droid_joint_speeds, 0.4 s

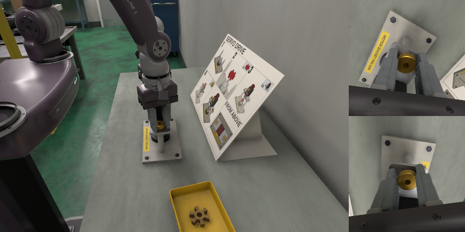R joints -22 21 34 100 0 26 -85, 389 -60 121, -1 -1 -100, -95 -30 1, 28. L joints -16 19 34 103 0 24 -56, 389 95 121, 0 0 -100, 95 31 0, 29. Torso joints 788. Base. Camera 379 -579 489, 8 83 -55, 99 -12 -4

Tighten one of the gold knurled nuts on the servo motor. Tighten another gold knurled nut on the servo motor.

[-0.02, -0.03, 0.02, 0.04, 0.03, -0.03, 2.22, 1.00, -0.01, 0.04, -0.02, -0.05, -0.03, 0.03, -2.20, 1.00, 0.000, 0.000, 0.000, 0.000]
